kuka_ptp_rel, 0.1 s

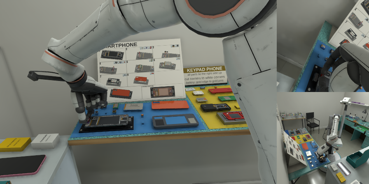R joints 10 20 91 -51 65 55, 668 -196 25, -4 7 -100, 38 -92 -8, 1, tips 24 51 154, 26 82 157, 9 64 92, -14 60 82, -31 59 74. Torso joints 421. Camera 199 216 378, 47 -79 -39, -87 -48 -6

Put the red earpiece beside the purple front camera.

PTP_REL {A1 0.02, A2 0.07, A3 0.02, A4 0.00, A5 -0.11, A6 0.08}
GRIP(0.3)
